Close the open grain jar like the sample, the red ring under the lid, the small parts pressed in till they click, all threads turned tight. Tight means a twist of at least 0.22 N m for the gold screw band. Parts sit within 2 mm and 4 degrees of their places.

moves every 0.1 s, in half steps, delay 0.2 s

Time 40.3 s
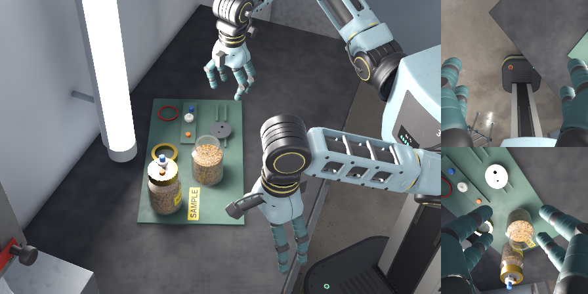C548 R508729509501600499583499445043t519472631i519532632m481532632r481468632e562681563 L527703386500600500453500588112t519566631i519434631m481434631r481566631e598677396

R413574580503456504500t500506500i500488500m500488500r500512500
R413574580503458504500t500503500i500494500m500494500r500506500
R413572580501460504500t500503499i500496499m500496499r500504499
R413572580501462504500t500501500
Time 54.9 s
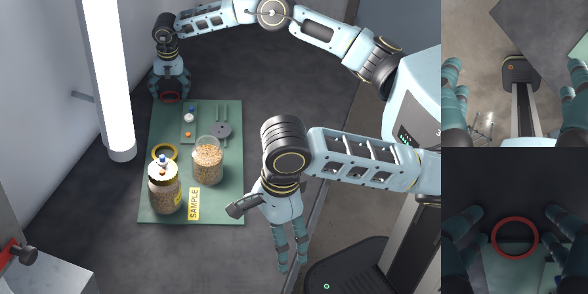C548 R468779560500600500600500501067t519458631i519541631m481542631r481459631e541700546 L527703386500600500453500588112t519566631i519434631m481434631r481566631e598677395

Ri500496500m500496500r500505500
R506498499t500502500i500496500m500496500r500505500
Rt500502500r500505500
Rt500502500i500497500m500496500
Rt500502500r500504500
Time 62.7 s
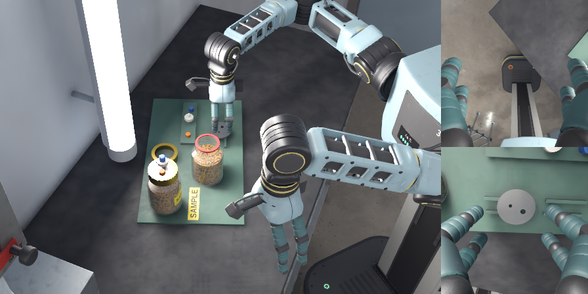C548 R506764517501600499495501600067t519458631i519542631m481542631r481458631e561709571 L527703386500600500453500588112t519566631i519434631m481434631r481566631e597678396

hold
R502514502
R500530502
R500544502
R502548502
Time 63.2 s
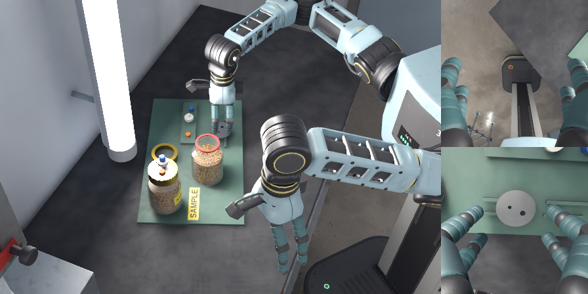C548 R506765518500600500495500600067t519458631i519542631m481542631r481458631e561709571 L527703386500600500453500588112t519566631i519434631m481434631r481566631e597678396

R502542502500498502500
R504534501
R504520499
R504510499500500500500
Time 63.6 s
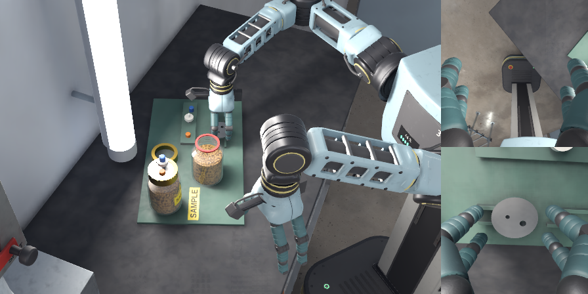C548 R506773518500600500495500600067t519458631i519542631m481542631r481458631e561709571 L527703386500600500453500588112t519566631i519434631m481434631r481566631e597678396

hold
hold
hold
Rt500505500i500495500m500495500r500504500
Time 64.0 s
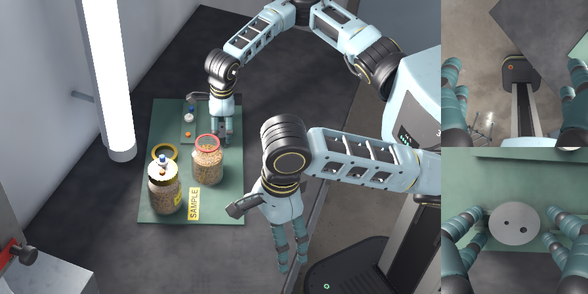C548 R506775518500600500495500600067t519458631i519542631m481542631r481458631e561709571 L527703386500600500453500588112t519566631i519434631m481434631r481566631e597678396

hold
Rt500505500i500495500r500504500
Rt500505500i500495500m500495500r500505500
Rt500505500i500495500m500495500r500505500
Rt500505500i500495500m500495500r500505500
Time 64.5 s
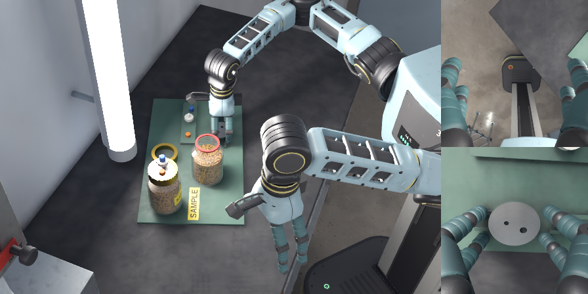C548 R506775518500600500495500600057t519464631i519537631m481537631r481462631e561709571 L527703386500600500453500588112t519566631i519434631m481434631r481566631e597678396

Rt500505500i500495500m500495500r500505500
Rt500505500i500495500m500495500r500505500
Rt500501500i500499500m500499500r500505500
Rr500505500
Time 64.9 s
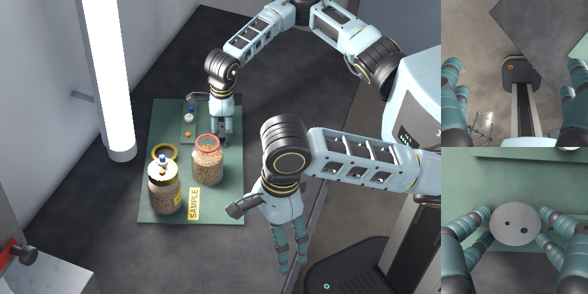C548 R506775518500600500495500600047t519469631i519532631m481533631r481467631e561709571 L527703386500600500453500588112t519566631i519434631m481434631r481566631e597678396

Ri500499500m500499500r500501500
Rt500506499i500492499m500491499r500506499
Rt500510498i500485497m500485497r500512497
Rt500513497i500481495m500481495r500517495
R502494500500504500500
R501478496500522500500t500511497i500483496m500483496
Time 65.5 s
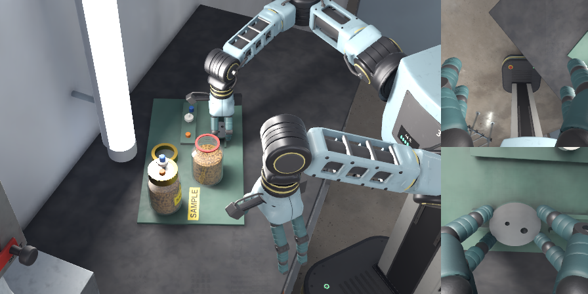C548 R506775518500600500495500600044t519471631i519530631m481531631r481471631e561709571 L527703386500600500453500588112t519566631i519434631m481434631r481566631e597678396

R500460490500544500500r500516496
R499446484500564502500
R498442478500576502500e488466488
R497440474500586500500e482458481
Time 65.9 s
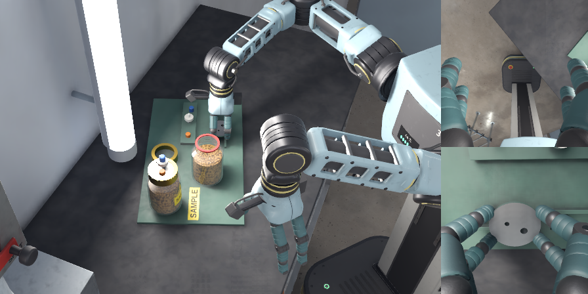C548 R506772517500600500509500600042t519471631i519530631m481530631r481471631e560707570 L527703386500600500453500588112t519566631i519434631m481434631r481566631e597678396

R497442472500594500500e482456479
R497442470500602500500e482454477
R496442468500606500500
R496444468500610500500
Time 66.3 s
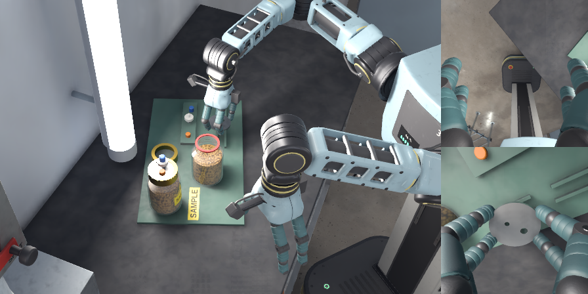C548 R505762513500600500555500583042t519471630i519530631m481530631r481471631e558701568 L527703386500600500453500588112t519566631i519434631m481434631r481566631e598678396

R496444468500612500500
R496446466500614500500
R495448462500614500500
R495452458500612500500e485452462
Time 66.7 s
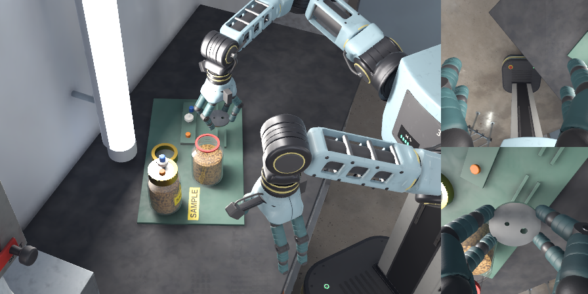C548 R504753508500600500594500535042t519471630i519530631m481530631r481471631e556693564 L527703386500600500453500588112t519566631i519434631m481434631r481566631e598677395

R494454454500610500500
R492460453500606500500
R491466449498604500500
R490474445498598500500
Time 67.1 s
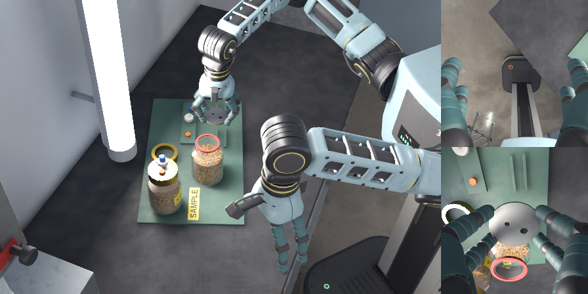C548 R502746501500600500596500473042t519471630i519530631m481530631r481471631e553684557 L527703386500600500453500588112t519566631i519434631m481434631r481566631e598677396

R490482441498592502500
R491490439500582500500
R489496439500572500500e479476439
R490502441500548500500
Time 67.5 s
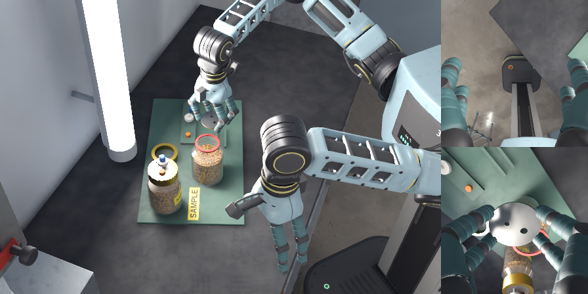C548 R501742493500600500572500431042t519471630i519530631m481530631r481471631e552678550 L527703386500600500453500588112t519566631i519434631m481434631r481566631e598677396

R491508447
R496510464498510500500
R500504480
hold
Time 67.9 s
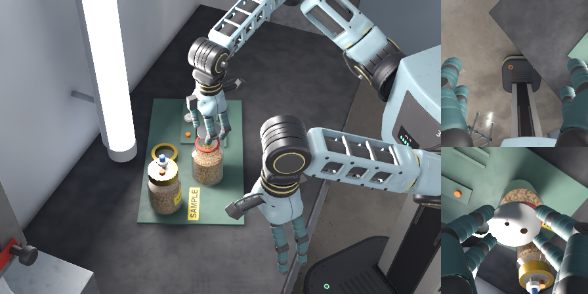C548 R498743483501600501546500411042t519471630i519530631m481530631r481471631e548675539 L527703386500600500453500588112t519566631i519434631m481434631r481566631e597678396

hold
hold
hold
hold
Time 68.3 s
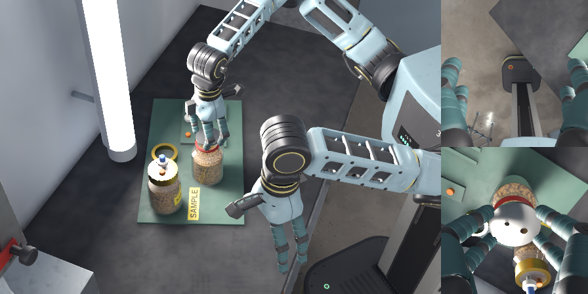C548 R498743481500600499545499411042t519471630i519530631m481530631r481471631e548675539 L527703386500600500453500588112t519566631i519434631m481434631r481566631e597678396

hold
R502500502
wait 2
R502498500t499510498i501483496m501483496r501516496
Ri501483496m501483496r501516496
Ri501483496m501483496r501516496
Ri501483496m501483496r501516496
R502502500i501483496m501483496r501516496
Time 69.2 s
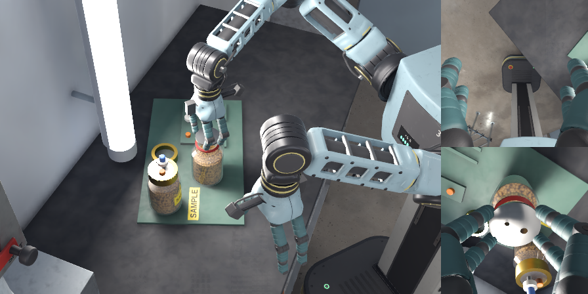C548 R498743481500600499545499411042t519471631i519530631m481530631r481471631e548675539 L527703386500600500453500588112t519566631i519434631m481434631r481566631e597678396

R502508500i501483496m501483496r501516496
R502514500500502500500i501483496m501483496r501516496
R502518500i501483496m501483496r501516496
R502518500i501483496m501483496r501516496
R504514499i501483496m501483496r501516496
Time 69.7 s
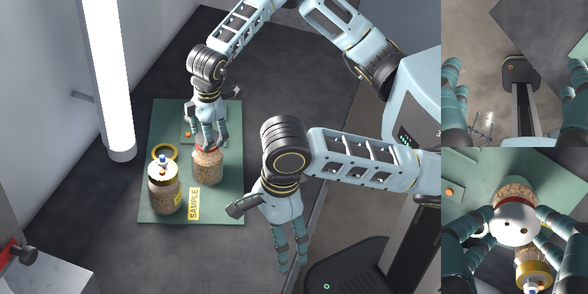C548 R498745481501600500545499410042t519471631i519530631m481530631r481471631e547675539 L527703386500600500453500588112t519566631i519434631m481434631r481566631e597678396

R504510499i502483496m502483496r502516496
R504508499i502483496m502483496r502516496
Ri502483496m502483496r502516496
Ri502483496m502483496r502516496
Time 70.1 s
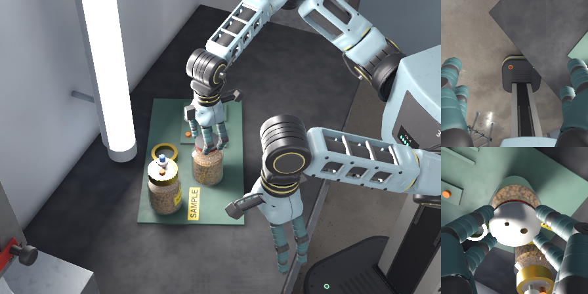C548 R498748481501600499544499410042t519471631i519530631m481530631r481471631e547676539 L527703386500600500453500588112t519566631i519434631m481434631r481566631e597678396

Ri502483496m502483496r502516496
Ri502483496m502483496r502516496
Ri502483496m502483496r502516496
Ri502483496m502483496r502516496
Ri502484496m502483496r502516496
Rt499503501i501490499m501490499r501509499
Rt499492503i501507503m501506503r501492503
Rt499475503i500526503m500523503r500473503
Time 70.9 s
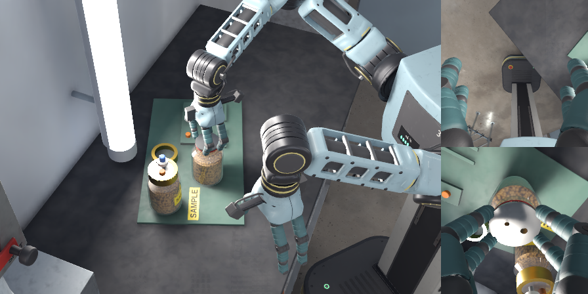C548 R498748481500600499544499410043t519471631i519530631m481530631r481471631e547676539 L527703386500600500453500588112t519566631i519434631m481434631r481566631e597678396

Rt500469500i500533500m500530500r500467500
R502500500t500473497i500525498m500529497r500475498
Ri500517497m500518497r500483497
Rm500510498
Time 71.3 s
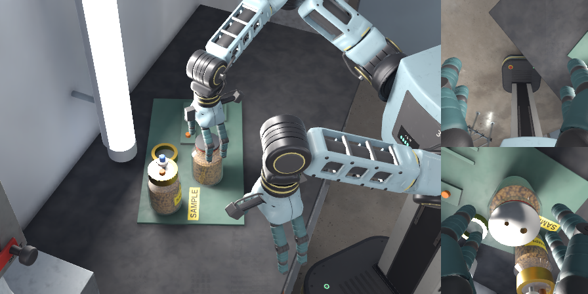C548 R498748481501600499544499410101t518440633i519558633m481556633r481442633e547676539 L527703386500600500453500588112t519566631i519434631m481434631r481566631e597678396

Ri500505499
R504494499t500505500i500495499m500495499r500505499
R504474499500496500500t500512500i500488500m500488500r500512500
R504448499500494500500t500512500m500488500
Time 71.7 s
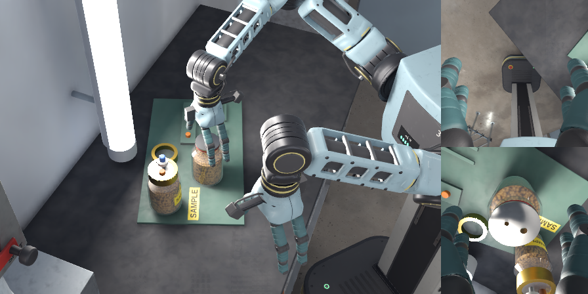C548 R498748481500600499544499410112t518435631i519566631m481566631r481434632e547676539 L527703386500600500453500588112t519566631i519434631m481434631r481566631e597678396

R502416500500492500500t500511500i500489500m500489500r500510500
R500392502500492500500t500511499i500490500m500489500r500510500e513478496
R491380518502490500500t500511493i500490498m500489496r500510499e514480498
R480386538502488500500t500512488i500490494m500489491r500510495
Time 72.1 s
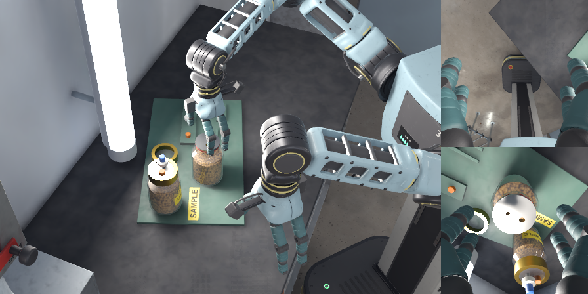C548 R498739482500600499547499412087t518449631i519552632m481552631r481447632e548674539 L527703386500600500453500588112t519566631i519434631m481434631r481566631e597678396

R461410570502488500500t500516483i500488487m500485484r500511488
R447444592500488500500t500514486i500484483m500485484r500516482
R437484606500488502500t500510490i500486485m500488487r500514484
R438520608502486502500t500508495i500490489m500491491r500511488
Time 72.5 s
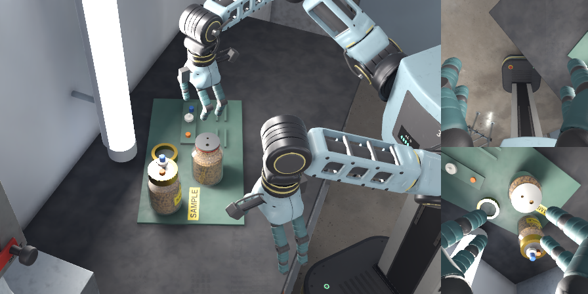C548 R493722488501600500553499415054t519468617i519538624m481536621r481461625e550672540 L527703386500600500453500588112t519566631i519434631m481434631r481566631e598677396

R448562594502486502500t500508497i500492493m500492495r500509493
R460594572502486502500t500503499i500492496m500492497r500508496e482548527
R476618547502488502500t500503500i500498498m500497499r500502498
R486630527502488502500i500496499m500497499r500504499
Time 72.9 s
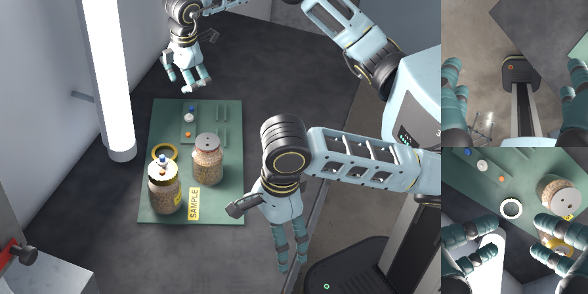C548 R483726505500600499559499419030t519479609i519525610m481524610r481475610e550675544 L527703386500600500453500588112t519566631i519434631m481434631r481566631e598677396

R496636513500490502500t500503499i500496498m500496498r500504498
R501636506500490502500t500501500i500497500m500498500r500503500
R504628501500490502500t500503498i500496498m500495498r500504498
R504616501500492502500t500499500i500500501m500500501r500501501
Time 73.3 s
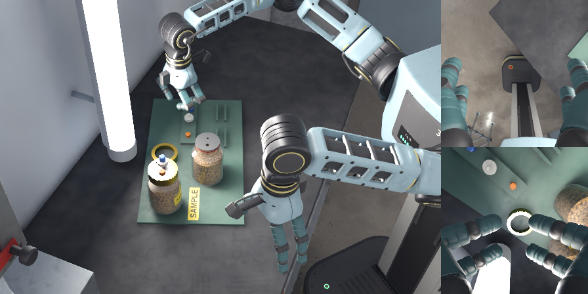C548 R481748510500600500564500424022t519481609i519520608m481519608r481480608e547683548 L527703386500600500453500588112t519566631i519434631m481434631r481566631e598677395

R504596501500494500500i500500501r500500501e483536495
R504572499m500502501
R504544499
hold
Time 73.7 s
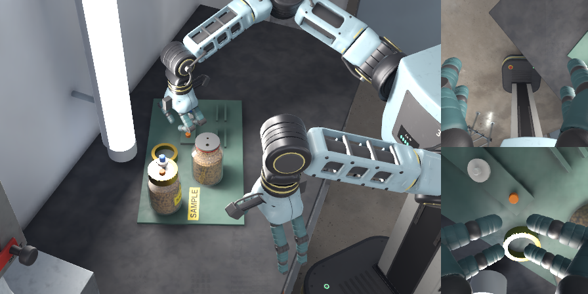C548 R481768510501600500568500427022t519481609i519519609m481518609r481481609e544690547 L527703386500600500453500588112t519566631i519434631m481434631r481566631e598677396

hold
hold
hold
hold
R502512500
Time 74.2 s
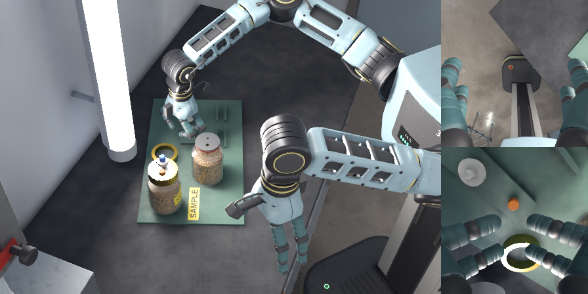C548 R481770510500600500568500427022t519481609i519519609m481519609r481481609e543691547 L527703386500600500453500588112t519566631i519434631m481434631r481566631e598677396

R502528502
R502540502
R502544502
R502540500
R502532500
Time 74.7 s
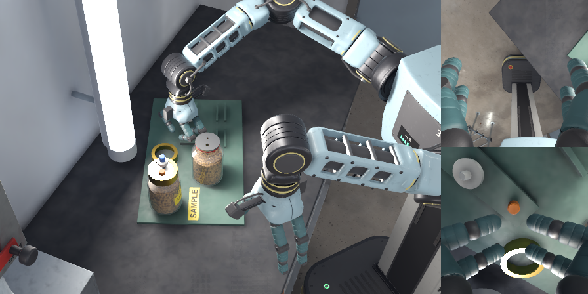C548 R481775510500600500568500427022t519481609i519519609m481519609r481481609e542693546 L527703386500600500453500588112t519566631i519434631m481434631r481566631e598677396

R504520499
hold
hold
hold
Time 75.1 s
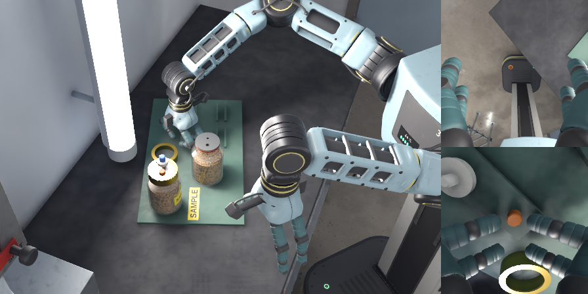C548 R480780510500600500568500427022t519481609i519519609m481519609r481481609e541694545 L527703386500600500453500588112t519566631i519434631m481434631r481566631e598677396

hold
Rt500505500i500495500m500495500r500505500
hold
Rt500505500m500495500r500505500
Rt500505501i500495501m500495500r500505500
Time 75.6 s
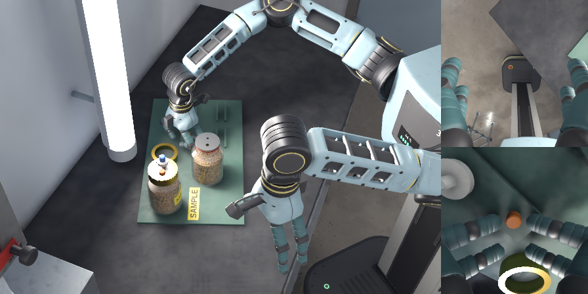C548 R481781510500600500568500427017t519483609i519517609m481517609r481483609e541694545 L527703386500600500453500588112t519566631i519434631m481434631r481566631e598677396

Rm500495500r500505500
Rt500499500i500501500m500495500r500505500
Rm500495500r500505500
Rm500495500r500505500
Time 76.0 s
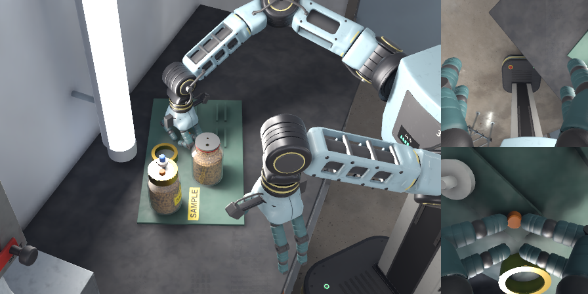C548 R481780510500600500568500427010t519487610i519513610m481511609r481489609e541694545 L527703386500600500453500588112t519566631i519434631m481434631r481566631e598677396

R502500500m500495500r500505500
Rt500502499i500498499m500499498r500501498
Rt500503499i500495498m500498497r500502497
hold
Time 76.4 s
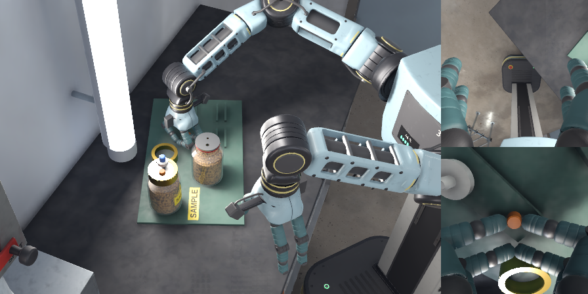C548 R481781510500600500568500427013t519486609i519514609m481507610r481493610e541694545 L527703386500600500453500588112t519566631i519434631m481434631r481566631e598677396

R502494500r500503498
R504478497
R503456495
R507424491t500503499m500498499
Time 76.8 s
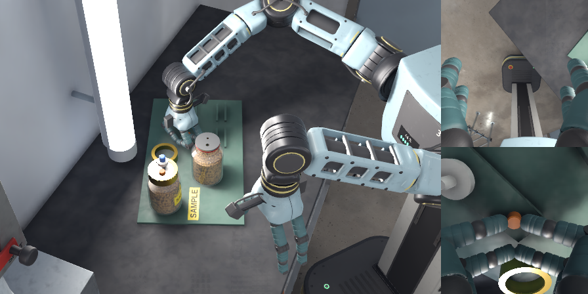C548 R481780510500600500568500427010t519487609i519513608m481507608r481494608e542694546 L527703386500600500453500588112t519566631i519434631m481434631r481566631e598677396

R508396486
R511376480
R515368471500500500500
R522374451
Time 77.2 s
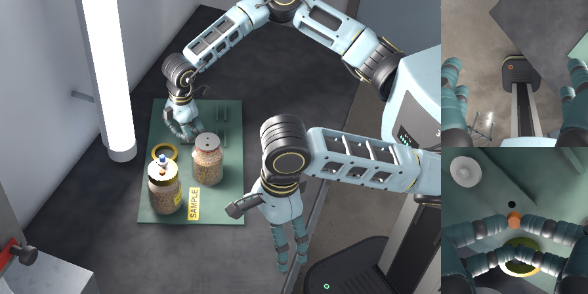C548 R481768509500600500568500427010t519487609i519513609m481507608r481494608e544688547 L527703386500600500453500588112t519566631i519434631m481434631r481566631e598677396

R532388429
R542420405
R549452388
R550480382
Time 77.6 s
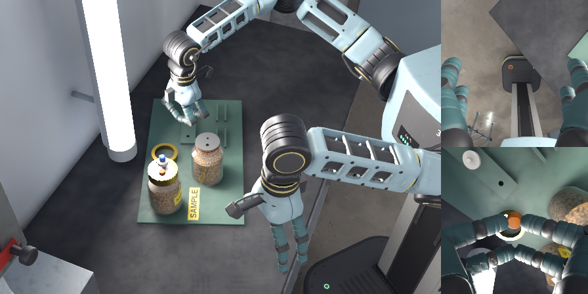C548 R484748500499600500568500427010t519487609i519513609m481507608r481494608e547680544 L527703386500600500453500588112t519566631i519434631m481434631r481566631e598677396

R547496388e485484440
R539508410
R531514434
R519512460
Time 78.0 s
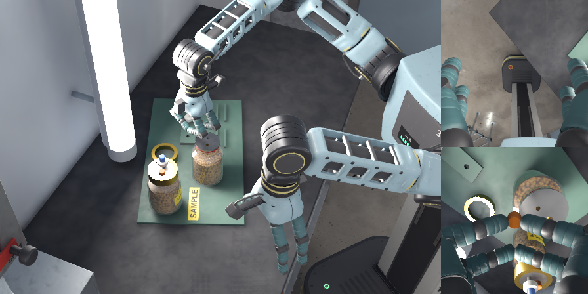C548 R492745482500600501568501427010t519487609i519513609m481507608r481494608e545676535 L527703386500600500453500588112t519566631i519434631m481434631r481566631e597678396

hold
hold
hold
hold
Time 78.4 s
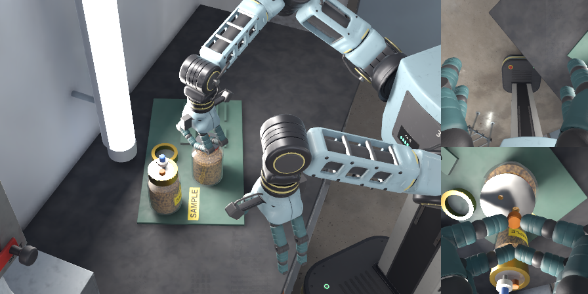C548 R494747475500600500568500427010t519487609i519513609m481507608r481494608e544676532 L527703386500600500453500588112t519566631i519434631m481434631r481566631e597678396

R502504500
R502510500502500500500
R502514500
R502512500
R504512499
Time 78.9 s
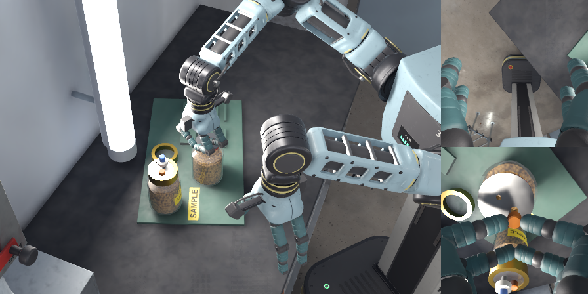C548 R494748475500600500568500427010t519487609i519513609m481507608r481494608e544676531 L527703386500600500453500588112t519566631i519434631m481434631r481566631e597678396

R504512501
R504512501
R502510500
R502506500
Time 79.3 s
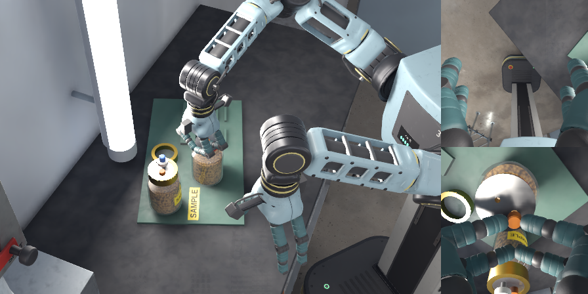C548 R494750475500600501568500427010t519487609i519513609m481507608r481494608e544677531 L527703386500600500453500588112t519566631i519434631m481434631r481566631e597678396

hold
hold
Rt500501499i500498499m500499499r500501499
Rt500500501i500500501m500500499r500500499
Rt500498500i500502500m500502500r500498500
